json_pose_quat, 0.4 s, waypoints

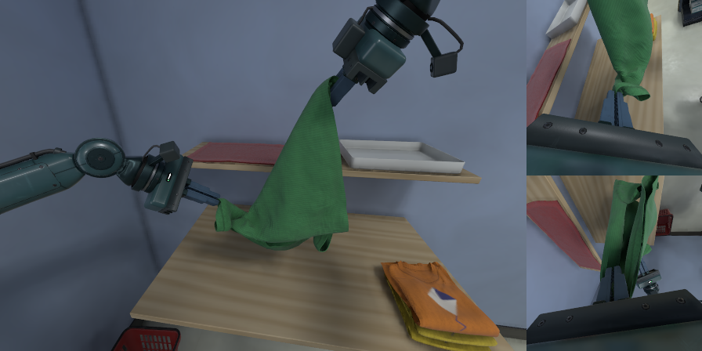R 495 -37 1339, 39 49 -78, -90 5 -43, 3. L 493 177 1143, 45 -67 -59, -79 1 -62, 3. Base. Head 8 24. Camera 121 13 1374, 90 13 -41, 14 -99 0
{"right": {"position": [0.495, -0.037, 1.339], "rotation": [0.332, -0.689, 0.643, 0.024], "gripper": 0.003}, "left": {"position": [0.493, 0.177, 1.143], "rotation": [0.027, 0.538, -0.710, 0.453], "gripper": 0.003}, "base": [0.000, 0.000, 0.000], "head": [0.138, 0.420]}

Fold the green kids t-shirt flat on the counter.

{"right": {"position": [0.495, -0.037, 1.354], "rotation": [0.332, -0.705, 0.626, -0.001], "gripper": 0.002}, "left": {"position": [0.492, 0.159, 1.105], "rotation": [0.037, 0.542, -0.710, 0.448], "gripper": 0.000}, "head": [0.138, 0.421]}
